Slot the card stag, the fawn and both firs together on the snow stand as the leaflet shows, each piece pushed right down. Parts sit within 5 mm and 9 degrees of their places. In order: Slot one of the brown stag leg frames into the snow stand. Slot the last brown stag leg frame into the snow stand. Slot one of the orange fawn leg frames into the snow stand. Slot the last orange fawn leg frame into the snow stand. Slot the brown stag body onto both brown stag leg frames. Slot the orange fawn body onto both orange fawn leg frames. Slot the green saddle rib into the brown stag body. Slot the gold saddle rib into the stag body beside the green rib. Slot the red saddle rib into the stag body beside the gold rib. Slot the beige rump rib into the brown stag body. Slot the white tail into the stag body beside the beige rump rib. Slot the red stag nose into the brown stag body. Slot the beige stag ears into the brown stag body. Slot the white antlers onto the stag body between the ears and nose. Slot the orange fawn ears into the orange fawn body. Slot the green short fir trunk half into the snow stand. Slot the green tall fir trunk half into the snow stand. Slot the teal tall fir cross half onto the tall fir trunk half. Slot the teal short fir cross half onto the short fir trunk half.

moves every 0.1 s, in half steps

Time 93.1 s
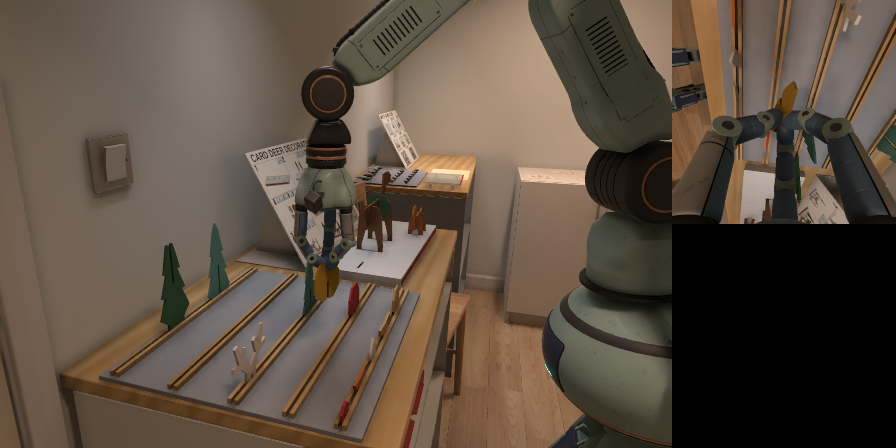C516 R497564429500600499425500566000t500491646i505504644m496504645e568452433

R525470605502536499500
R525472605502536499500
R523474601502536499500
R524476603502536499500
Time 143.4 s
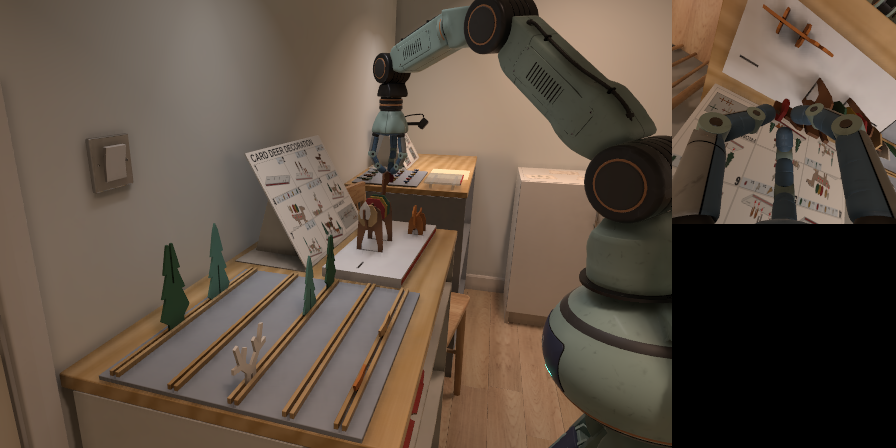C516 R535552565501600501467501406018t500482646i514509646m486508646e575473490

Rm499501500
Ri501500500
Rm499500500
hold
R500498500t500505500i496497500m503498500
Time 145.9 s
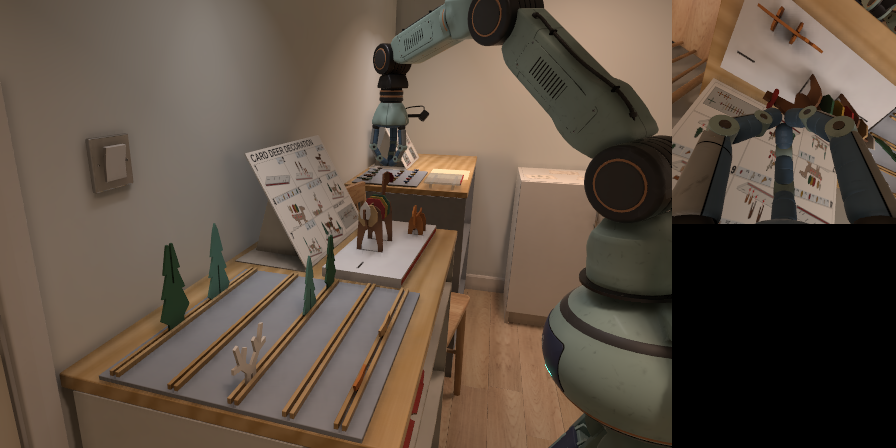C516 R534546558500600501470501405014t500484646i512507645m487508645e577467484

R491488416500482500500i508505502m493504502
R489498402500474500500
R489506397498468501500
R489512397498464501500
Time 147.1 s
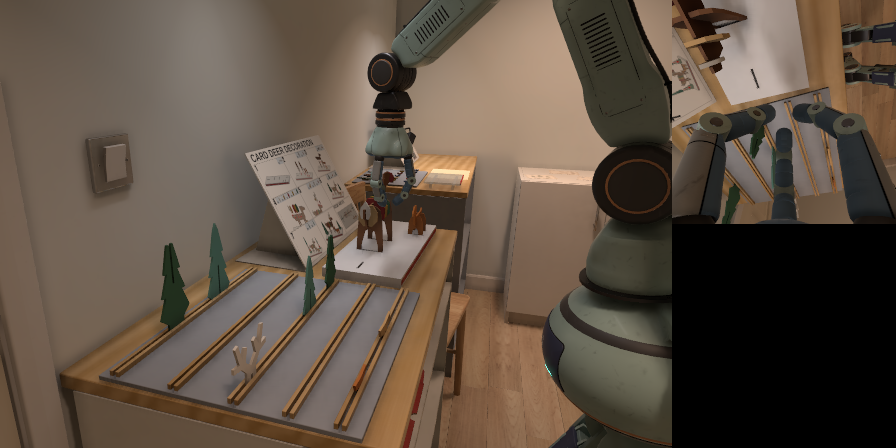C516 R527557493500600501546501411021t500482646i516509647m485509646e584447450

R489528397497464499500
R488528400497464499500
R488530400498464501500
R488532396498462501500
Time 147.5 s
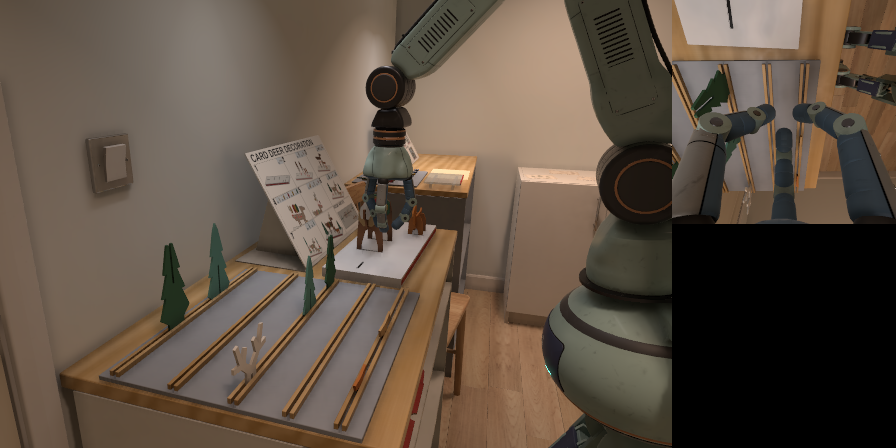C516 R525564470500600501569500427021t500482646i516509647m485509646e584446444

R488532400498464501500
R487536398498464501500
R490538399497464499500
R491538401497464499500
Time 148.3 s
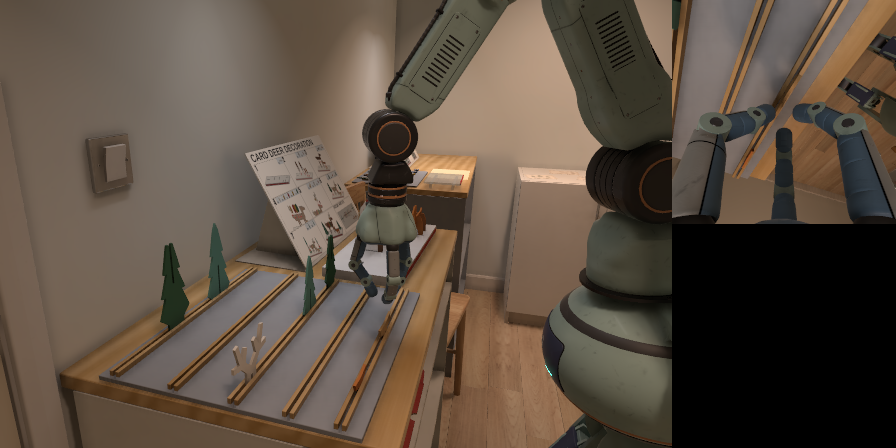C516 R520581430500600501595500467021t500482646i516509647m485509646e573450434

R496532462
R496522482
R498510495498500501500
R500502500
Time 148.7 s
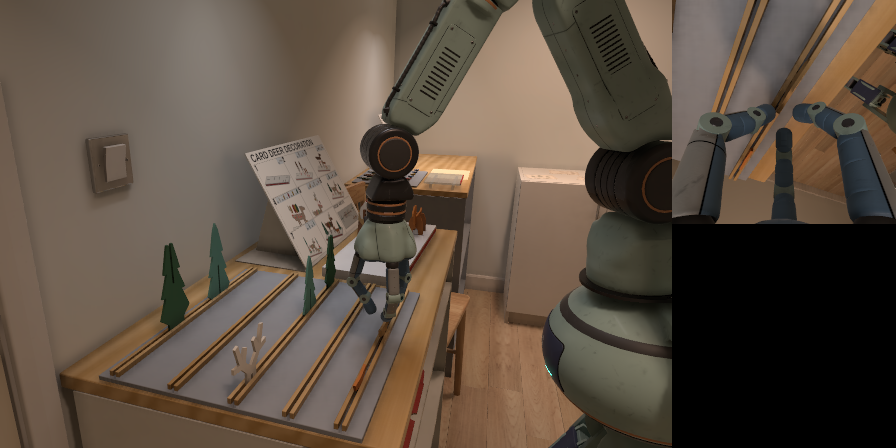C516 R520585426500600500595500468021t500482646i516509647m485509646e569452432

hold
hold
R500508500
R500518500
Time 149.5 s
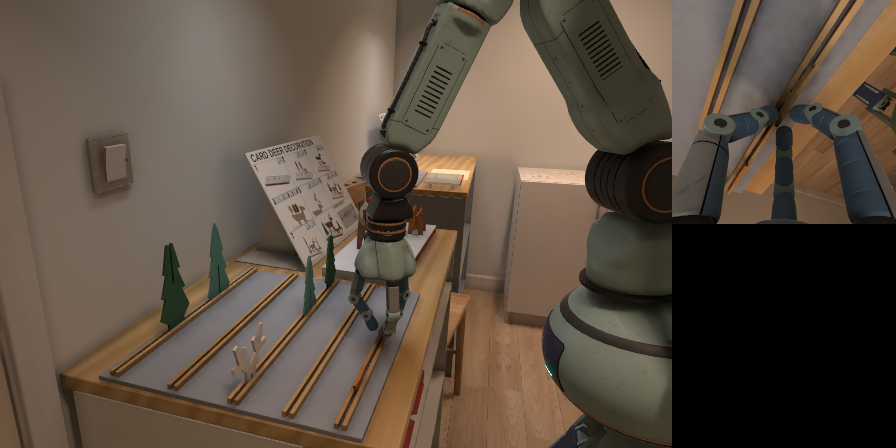C516 R520592426500600500595500469014t500485646i513507647m488507646e563455431

Rt500504500i495497500m504497500
R500504500t500504500i495497500m504498500
Rt500504500i495497499m504497500
R500500500t500499500i499499499m502499500
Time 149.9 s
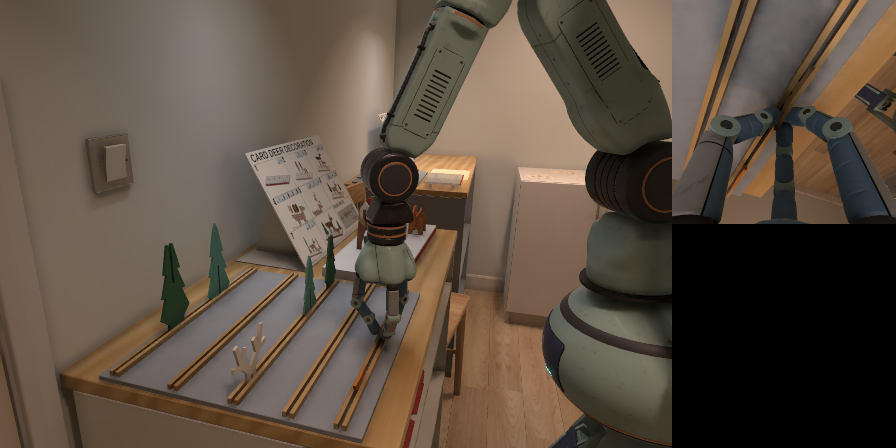C516 R520593426500600500595500469006t500488647i509505647m491506647e562456431

Rt500512494i485491490m514491491
Rt500524485i472483477m527484477
R500498500t500532477i466479465m534480465
R500486500t500530477i468480467m532480467
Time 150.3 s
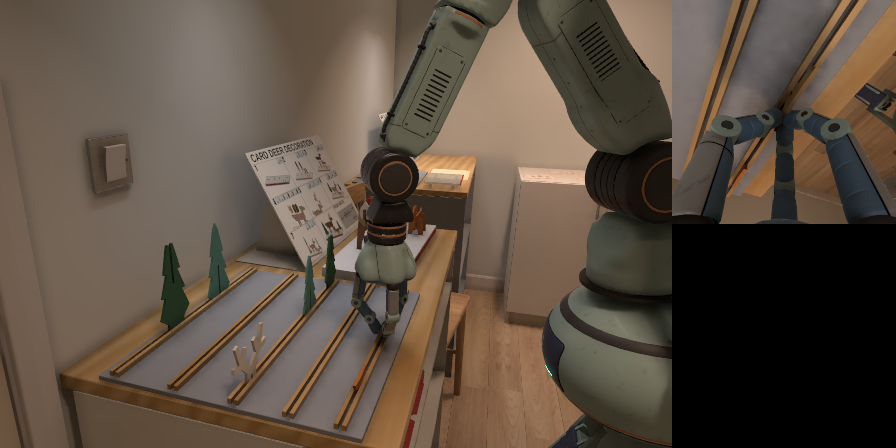C516 R520593426500600500595500469000t500490645i505504645m495504645e562456431

R499472503t500530478i467480465m533480466
R501462517500502500500t500529479
R502458534500506500500
R502454558500514500500
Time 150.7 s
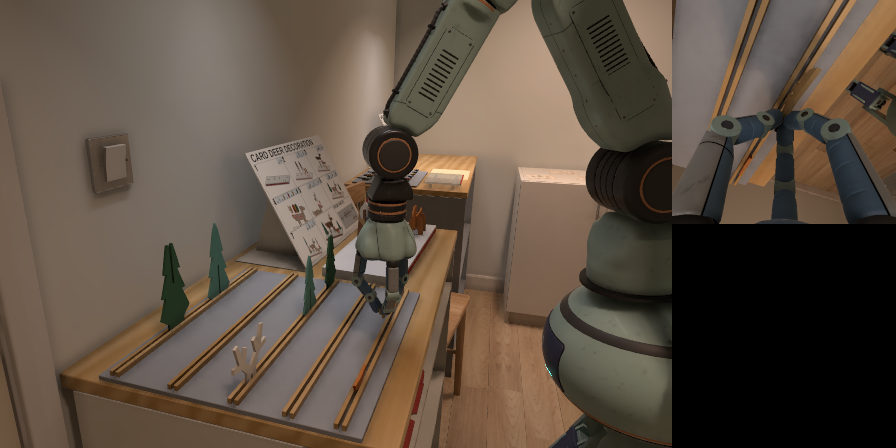C516 R520584431500600500594500466000t500491645i505504645m495504645e569452433

R502452578500522500500
R503454589500530500500
R503456591502536499500
R502458593502538499500
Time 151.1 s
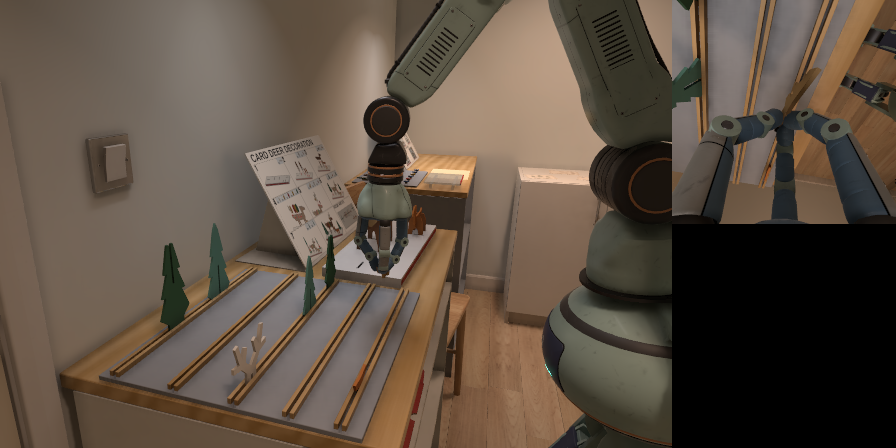C516 R521574450499600500583500444000t500491645i505504645m495504645e577448439

R502462591502538499500
R502462593501538497500
R502462593502536499500
R502464593502536499500
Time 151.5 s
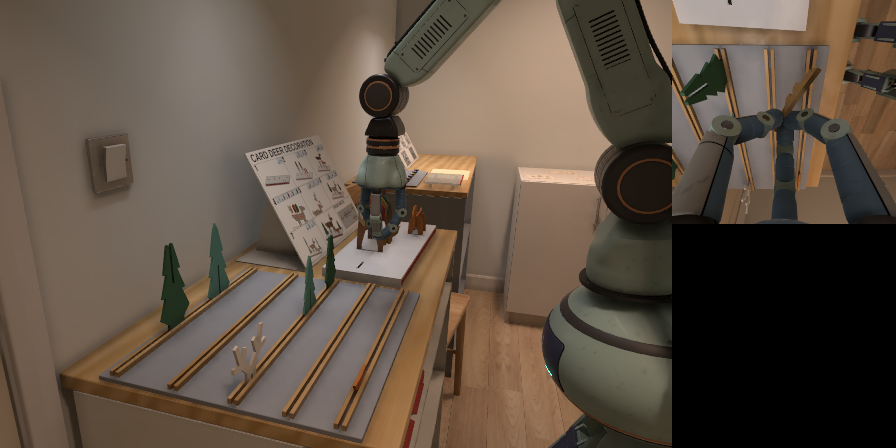C516 R521565471500600499564500423000t500491645i505504645m495504645e581447444

R503466595502538499500
R502468593502538499500
R503468595502538499500
R503468595502536499500
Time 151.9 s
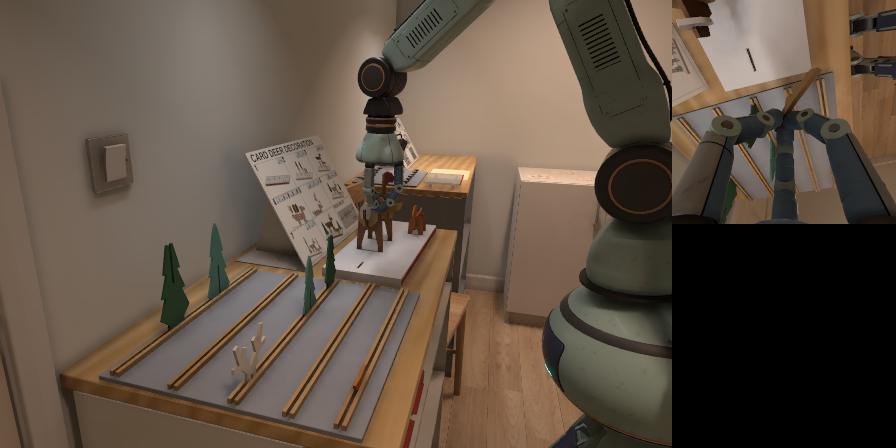C516 R522557494500600499537500407000t500491645i505504645m495504645e581448451

R503470595502536499500
R503470595502538499500
R503472595500538500500
R504472597500538500500
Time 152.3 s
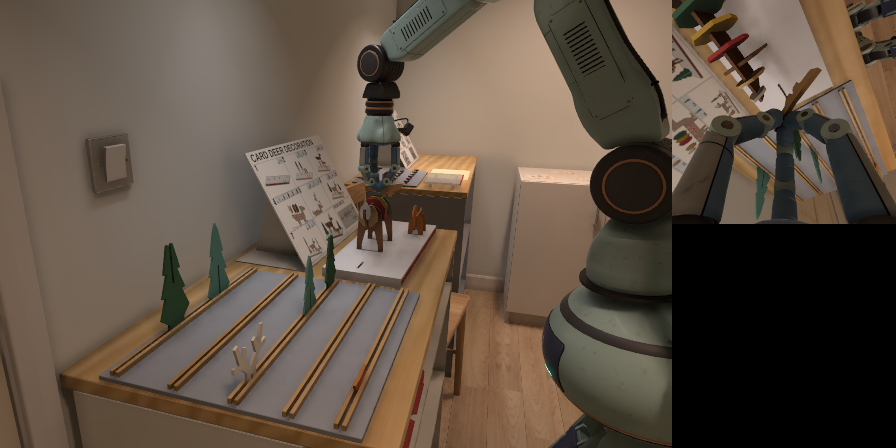C516 R523551512500600499512499401000t500491645i505504645m495504645e579451458

R505474594502536499500
R503474595502536499500
R503476595502538499500
R503478599502538499500
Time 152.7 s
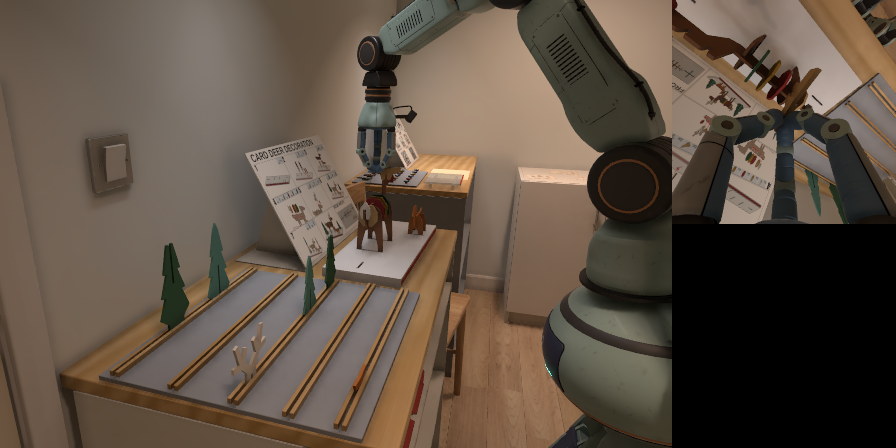C516 R524545534500600499483499401000t500491645i505504645m495504645e576457469

R504480597502534499500
R504488588500526500500
R503494580501518502500
R502504558503510501500
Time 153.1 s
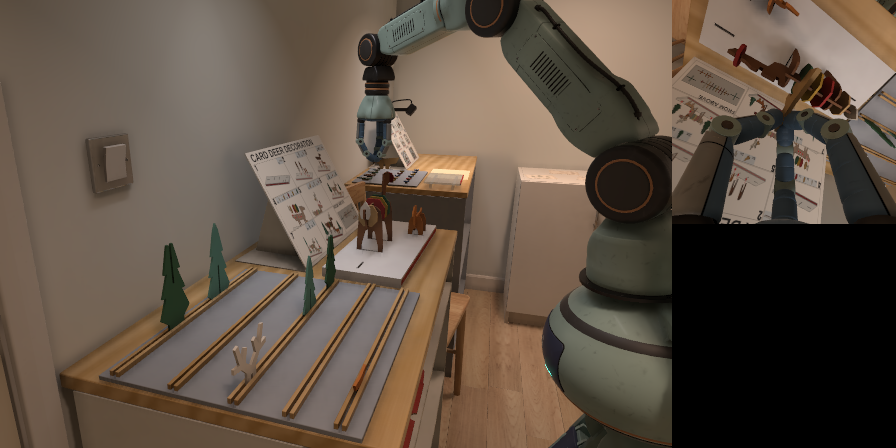C516 R525543552500600499466499406000t500491645i505504645m495504645e573466481

R500512533
R500508515
hold
hold
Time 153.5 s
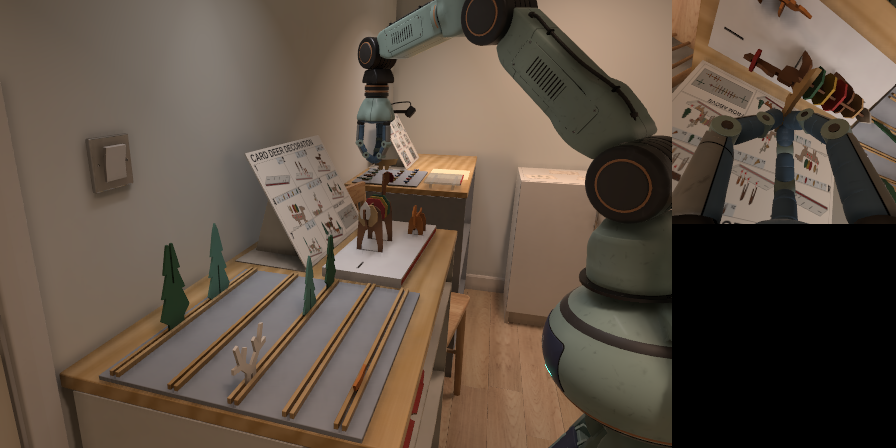C516 R525544555500600500465500406000t500491645i505504645m495504645e572470485

hold
R500506500498500501500
R502510499497500503500
R502514499
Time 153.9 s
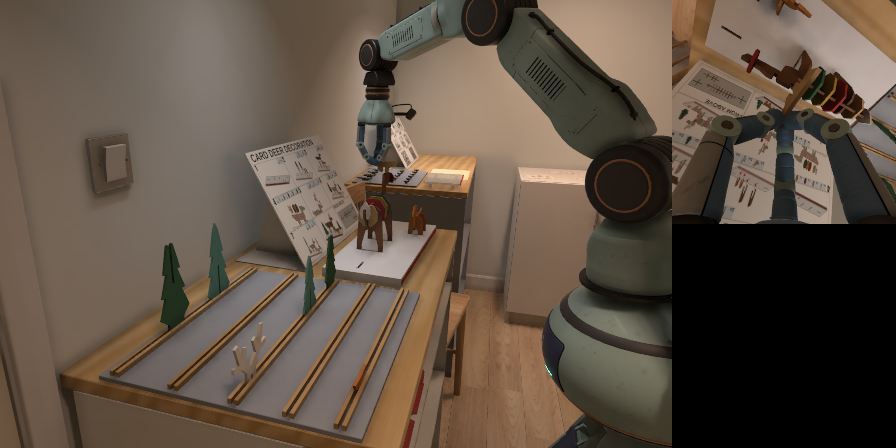C516 R525546555499600499465498406000t500491645i505504645m495504645e573470485

R500516500
R500520500
R500520500
R500520500
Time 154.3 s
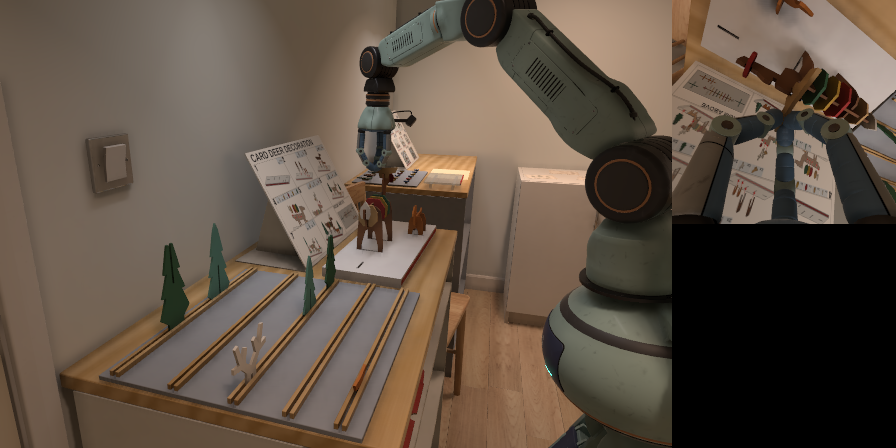C516 R525550555498600499465498406000t500491645i505504645m495504645e572470485

R500518500
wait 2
R500500500
hold
Rt500522485i473483476m526484476
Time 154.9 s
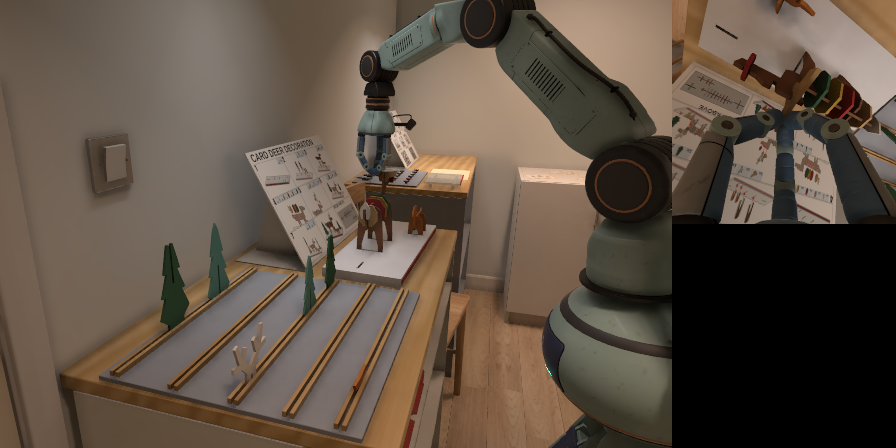C516 R525552555498600499465498406000t500491645i505504645m495504645e572471486

Rt500508496i490494494m510494494
Rt500499500i501500500m499500500
Rt500497500i502501500m498501500
Rt500497499i503502499m497502499
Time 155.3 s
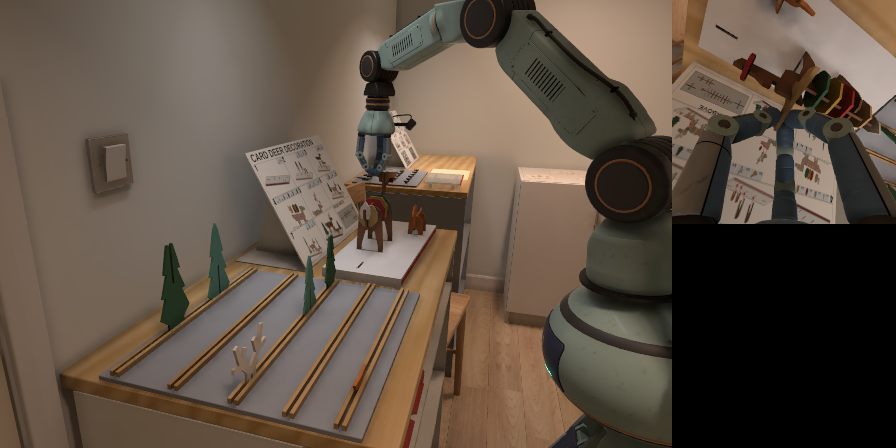C516 R525552555498600499465498406005t500487646i507505645m493506645e572471486

hold
Rm499501500
Ri503501501m498501501
Rt500499501i504501501m497501501
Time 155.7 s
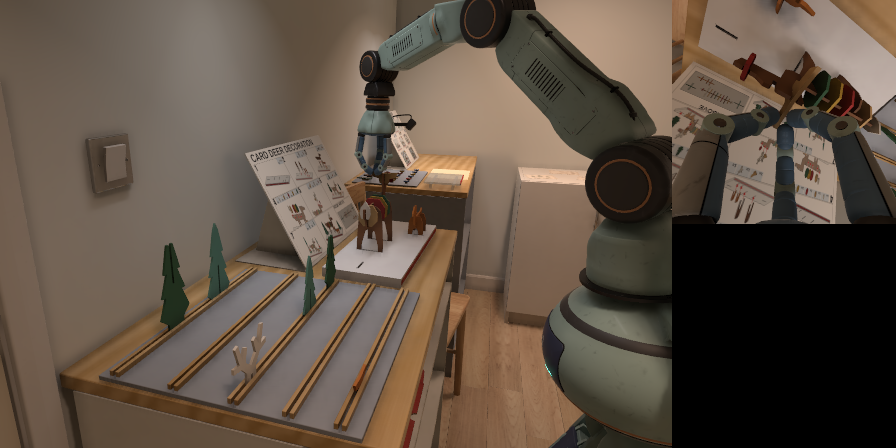C516 R525552555498600499465498406009t500486645i509507645m491507645e572471486

Ri504501501m496501501
Rt500499501i503501501
Rt500499501i502501501
Rm499500501
R500498500
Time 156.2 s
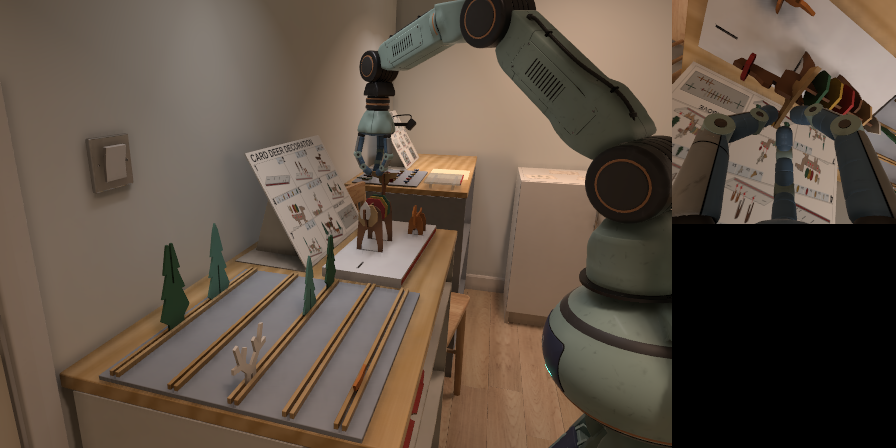C516 R525551555498600499465498406015t500484647i513508646m487508647e572471486

R500488500
R498474496t500497500i503501500m497501500
R494472483
R489476466498498501500
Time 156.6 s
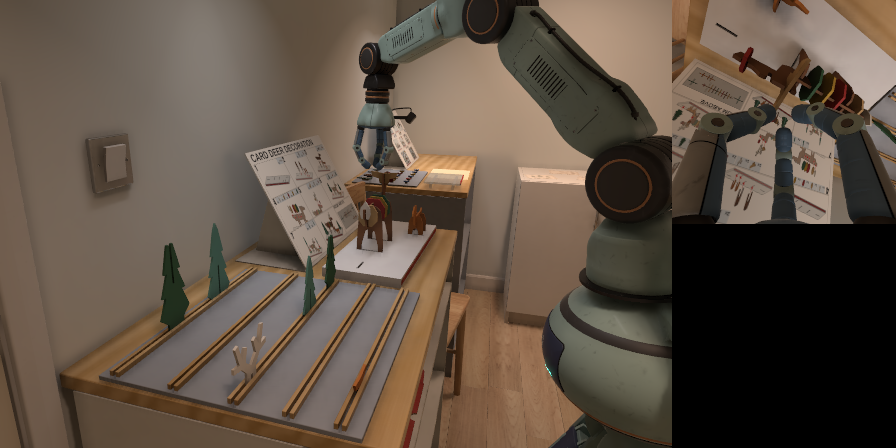C516 R524547553498600499465498406020t500482647i515509646m485509647e573469484

R479486439498494501500m499501500
R470492419500488500500
R466498404500478500500
R465502397500472500500
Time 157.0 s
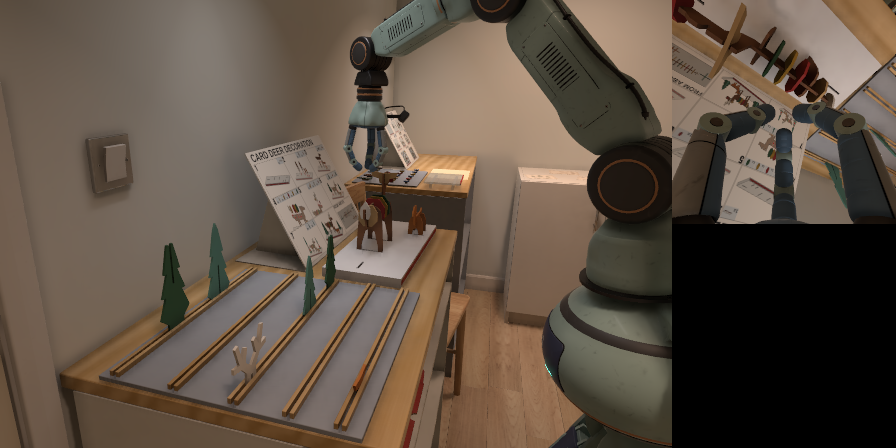C516 R517546534498600499478498403021t500481647i516509646m484509647e573461474

R464504396500468500500
R465506397499468498500
R464510396499468498500
R464510396498466501500
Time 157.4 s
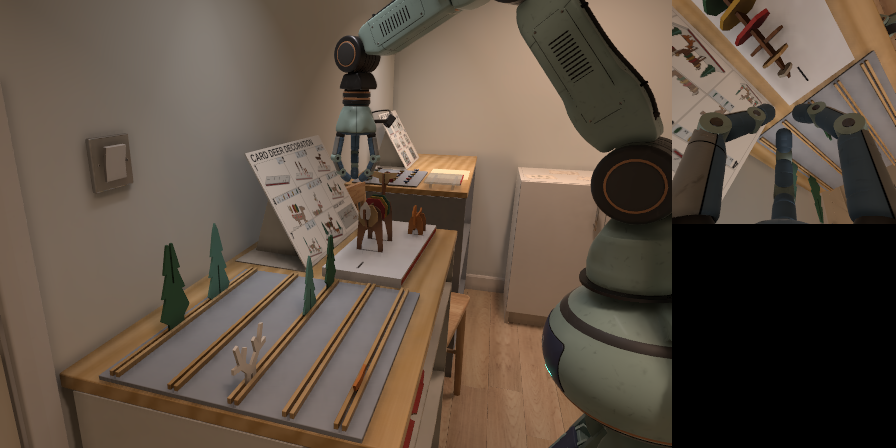C516 R510548511499600499503499400021t500481647i516509646m484509647e572456462

R462512392498466501500
R464512396500468500500
R465512397500468500500
R465514397498468501500
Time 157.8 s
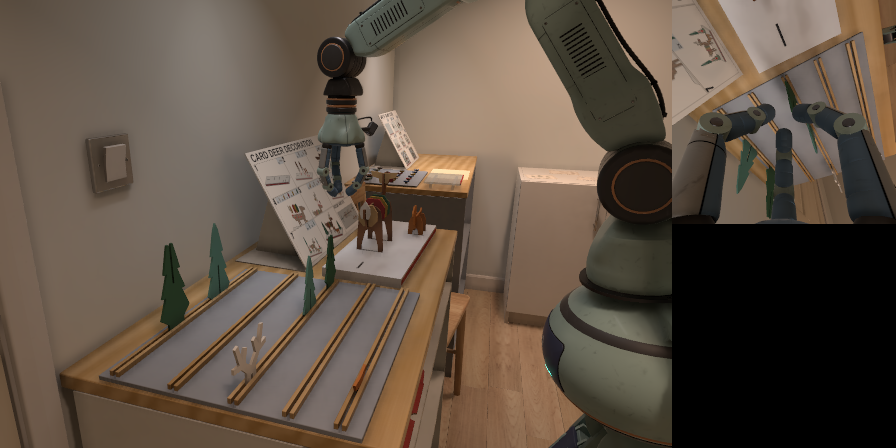C516 R502550488500600499528499404021t500481647i516509646m484509647e572453453

R464516396498466501500
R464516396498466501500
R465516393497468499500
R464518396500468500500
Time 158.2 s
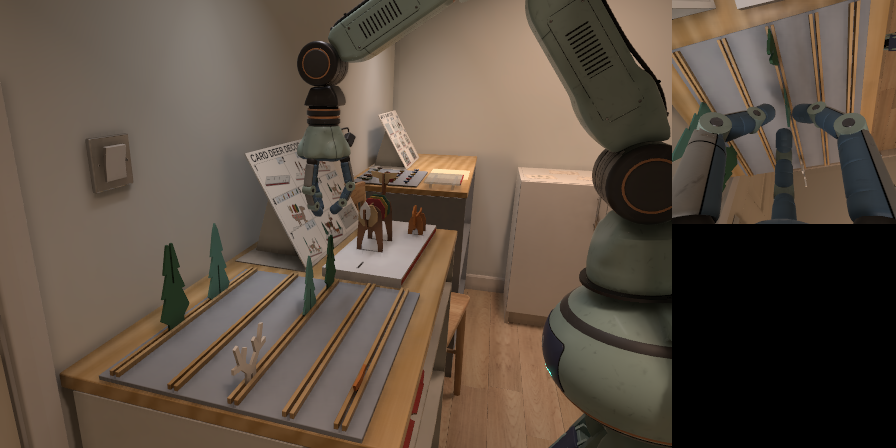C516 R494554465501600499551499414021t500481647i516509646m484509647e569453445

R464518396500466500500
R466518395498466501500
R465520397498468501500
R464522396498468501500
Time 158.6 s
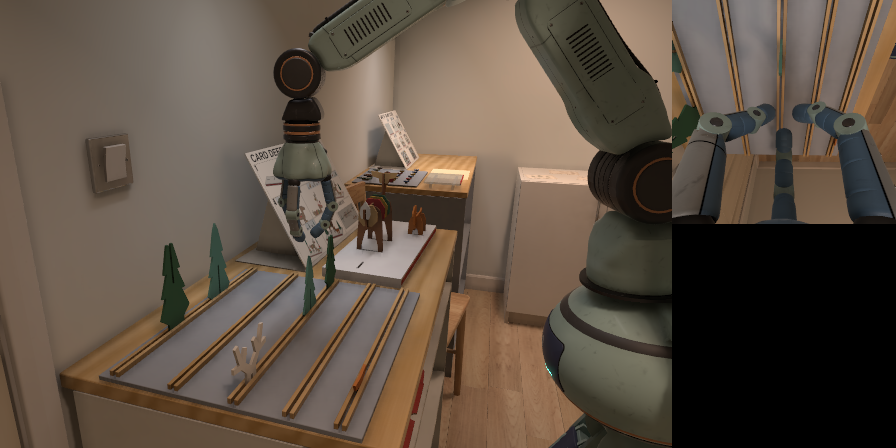C516 R486558441501600499571499430021t500481647i516509646m484509647e563456438

R464522396498468501500
R467522397500468500500
R468524398500468500500
R466526399498468501500
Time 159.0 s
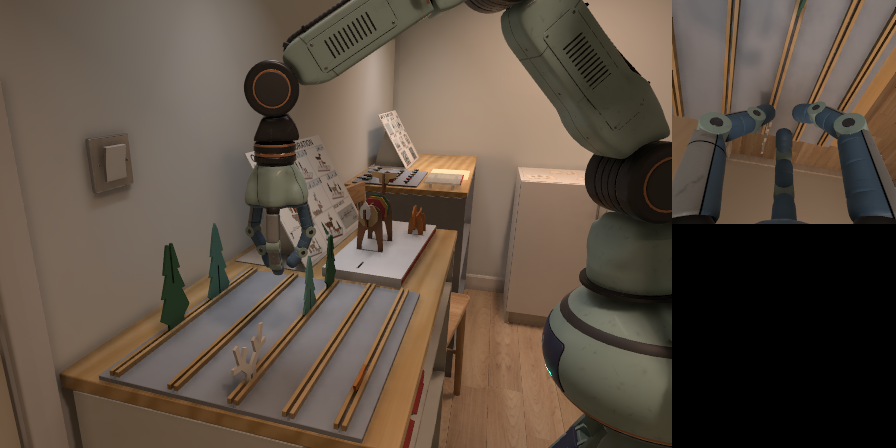C516 R477564416501600500588499452021t500481647i516509646m484509647e553464427

R465528397498468501500
R466530399499470503500
R471530410499480503500
R475530426498488501500
